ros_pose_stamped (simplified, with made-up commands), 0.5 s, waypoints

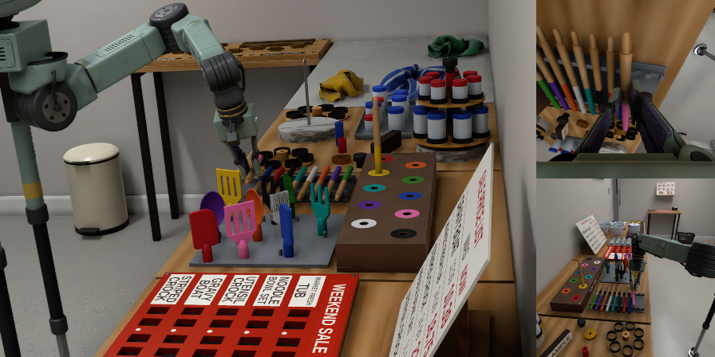R 677 -30 72, 13 30 -95, -99 3 -13, 13. Base. Camera 948 -1878 655, -12 94 -31, 99 10 -8
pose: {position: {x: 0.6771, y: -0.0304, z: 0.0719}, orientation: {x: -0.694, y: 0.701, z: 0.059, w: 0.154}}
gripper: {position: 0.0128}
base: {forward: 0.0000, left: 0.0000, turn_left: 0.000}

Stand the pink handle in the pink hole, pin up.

pose: {position: {x: 0.7671, y: -0.1237, z: 0.1356}, orientation: {x: -0.822, y: 0.503, z: -0.159, w: 0.216}}
gripper: {position: 0.0000}
